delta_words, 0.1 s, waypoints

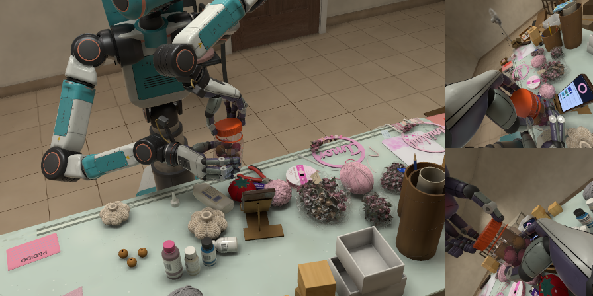R -34 705 948, 97 1 25, 25 0 -97, 62, tips 14 8 123, 20 87 122, 4 84 123, -13 86 120, -28 88 105. L -36 625 952, 0 100 -5, -87 -2 -50, 60, tips 16 -11 123, 21 -85 123, 4 -85 123, -12 -77 120, -28 -78 107. Camera 876, -5 59 81, 100 8 0

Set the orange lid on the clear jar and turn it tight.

R left 1 near 1 tipaway 0 close 14t504539488i500474498m501490499r500494500l500500500 L left 1 down 3 near 2 tipleft 1 close 15t499468490i499523498m501516498r501503499
